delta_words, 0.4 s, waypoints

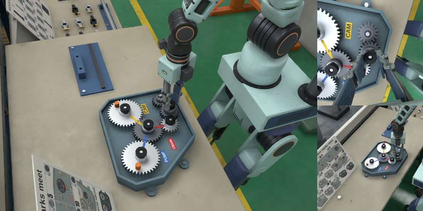R 90 726 652, 0 100 1, 71 0 70, 31. Base. Camera 828, 5 75 65, 100 -7 0

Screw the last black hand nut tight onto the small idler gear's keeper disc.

R tipaway 0 open 15
